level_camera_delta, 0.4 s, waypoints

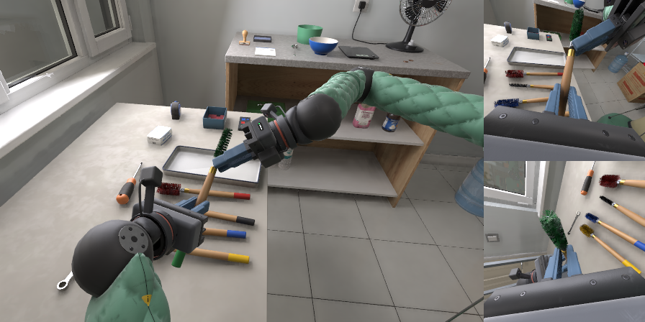R -27 327 434, -87 48 -12, 39 80 45, 11. L -68 378 366, 35 42 84, 92 0 -38, 16. Camera 577, 3 59 81, 100 -4 0

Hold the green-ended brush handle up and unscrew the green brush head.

R501501500499500500519 L500499501501499500484
